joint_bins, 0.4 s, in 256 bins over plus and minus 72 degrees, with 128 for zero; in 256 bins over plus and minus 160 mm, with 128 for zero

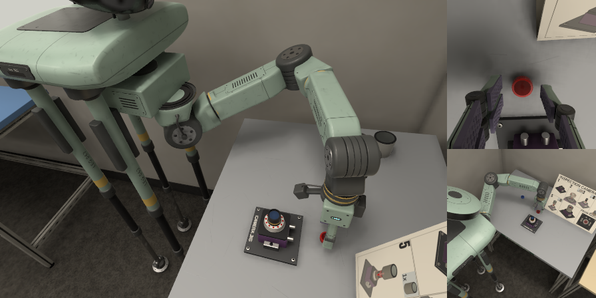R joints -38 107 83 105 71 92 108, 679 -135 43, 0 1 -100, 6 -100 -1, 48. Torso joints 616. Base. Camera 661 -483 624, -39 62 -68, 90 42 -14

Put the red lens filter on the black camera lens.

128 127 130 130 130 126 127 103 128 128 128 128
